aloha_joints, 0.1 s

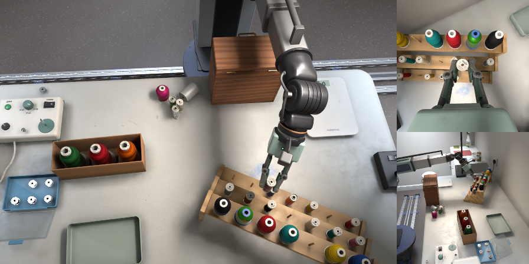R joints -1 96 114 117 -17 -61 -152, 869 -44 201, 58 -25 -78, -39 -92 0, 21. Torso joints 551. Camera 1088 -258 1003, -41 6 -91, 7 100 3
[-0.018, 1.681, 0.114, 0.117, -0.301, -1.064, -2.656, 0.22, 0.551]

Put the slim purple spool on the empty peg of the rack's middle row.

[-0.074, 1.661, 0.132, 0.135, -0.312, -1.048, -2.635, 0.14, 0.551]
